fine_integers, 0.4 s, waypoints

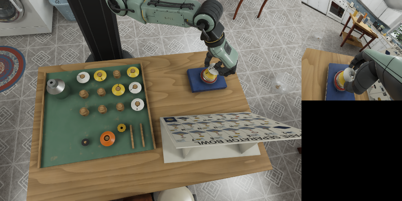R 496 542 117, 0 0 -100, 55 84 0, 50, tips 21 22 148, 31 90 149, 8 91 149, -14 51 67. Base. Camera 821 173 707, -34 11 -94, 15 99 6
49551,54151,11658,-8933,-30110,22,4956,2074,2165,14847,3080,9008,14944,835,9055,14946,-1423,5130,6714,0,0,0

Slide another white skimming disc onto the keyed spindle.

49544,54151,9075,-9562,-29917,30,3460,1981,3665,14647,2989,8327,14843,831,8405,14803,-1426,5132,6706,0,0,0
